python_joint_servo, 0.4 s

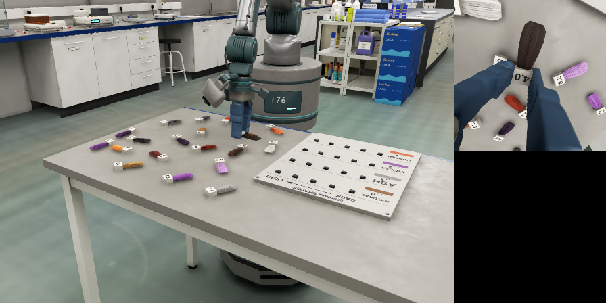R joints 19 44 107 -2 23 102, 554 -179 74, 8 -4 -100, 87 -48 9, 25. Torso joints 264. Base. Camera 1645 -178 478, -92 -3 -39, -3 100 0
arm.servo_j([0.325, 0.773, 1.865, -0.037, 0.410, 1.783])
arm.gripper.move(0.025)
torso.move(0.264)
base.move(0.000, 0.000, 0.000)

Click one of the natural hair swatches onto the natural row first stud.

arm.servo_j([0.326, 0.771, 1.868, -0.036, 0.408, 1.781])
arm.gripper.move(0.000)
base.move(0.033, 0.015, -0.030)
